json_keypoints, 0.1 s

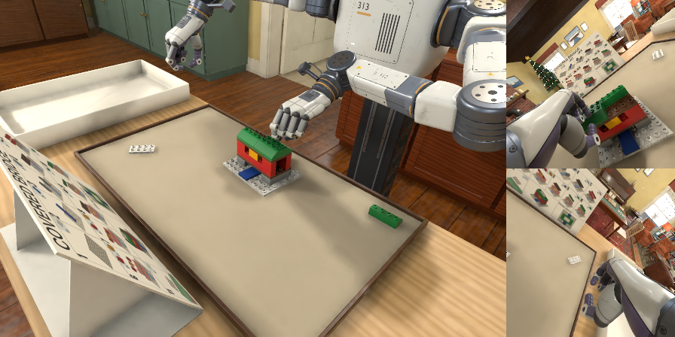R 517 -328 181, 0 0 -100, 100 -8 0, 8, tips 17 30 107, 18 63 108, 6 44 74, -10 41 66, -22 39 59. L 495 13 98, 39 -3 -92, -92 7 -39, 6, tips 18 -32 106, 18 -62 109, 7 -44 74, -10 -40 66, -21 -39 59. Base. Camera 1034 448 519, -58 -57 -59, -71 70 3
{"right": {"points": [517.4, -327.8, 301.2, 503.4, -327.2, 181.2, 531.3, -329.4, 181.2], "thumb": [17.3, 30.3, 106.8], "index": [17.9, 63.0, 107.6], "middle": [6.4, 43.6, 73.8], "ring": [-9.8, 40.7, 65.8], "little": [-21.7, 39.5, 59.1]}, "left": {"points": [447.8, 16.5, 208.0, 482.9, 14.0, 92.6, 506.5, 12.2, 102.6], "thumb": [18.1, -32.3, 106.4], "index": [17.6, -62.4, 109.3], "middle": [6.7, -43.7, 74.1], "ring": [-9.7, -40.1, 65.8], "little": [-21.5, -39.5, 59.1]}, "base": [0.0, 0.0, 0.000]}

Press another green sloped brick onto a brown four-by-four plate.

{"right": {"points": [517.9, -327.8, 300.4, 503.5, -327.2, 180.5, 531.9, -329.5, 180.4], "thumb": [17.4, 30.1, 107.6], "index": [17.1, 63.0, 107.9], "middle": [6.4, 43.2, 73.5], "ring": [-9.9, 40.6, 65.2], "little": [-21.3, 39.5, 58.6]}, "left": {"points": [448.9, 16.6, 191.0, 484.2, 14.0, 75.7, 507.2, 12.3, 85.5], "thumb": [18.1, -32.0, 106.2], "index": [17.8, -61.6, 108.6], "middle": [6.6, -43.9, 73.6], "ring": [-9.7, -40.2, 65.9], "little": [-21.3, -39.5, 59.1]}}
